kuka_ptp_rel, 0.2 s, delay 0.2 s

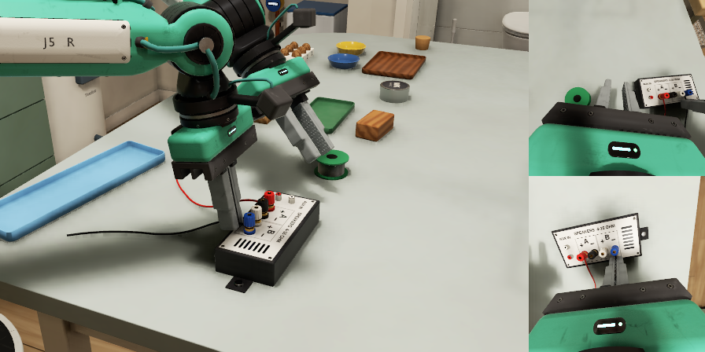R joints 90 10 -98 46 89 -77 -135, 820 -104 45, 17 -2 -98, -14 -99 0, 1. L joints 89 15 -100 57 -105 39 -150, 889 51 74, 65 -27 -71, -39 -92 0, 22. Torso joints 550. Camera 1031 -695 421, -25 85 -46, 96 28 0

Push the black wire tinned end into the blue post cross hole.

R: PTP_REL {A1 0.01, A2 0.02, A3 0.00, A4 0.06, A5 -0.01, A6 0.00, A7 0.04}
R: GRIP(22.1)
L: PTP_REL {A1 0.02, A2 0.02, A3 -0.01, A4 0.05, A5 -0.03, A6 0.00, A7 0.04}
